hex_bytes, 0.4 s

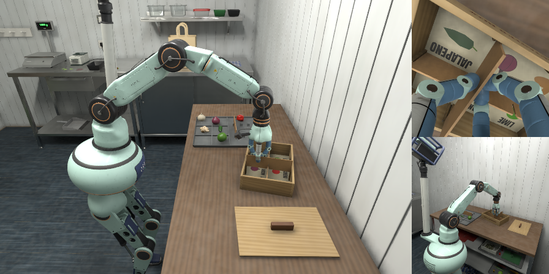R 203 584 867, 1 100 -4, 26 4 96, 0, tips 0 -9 146, 6 4 145, -5 4 146. Base. Camera 673, -1 49 87, 100 1 0

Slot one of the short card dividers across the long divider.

8048048817F4809800F8F800800800800800800800800800800800800
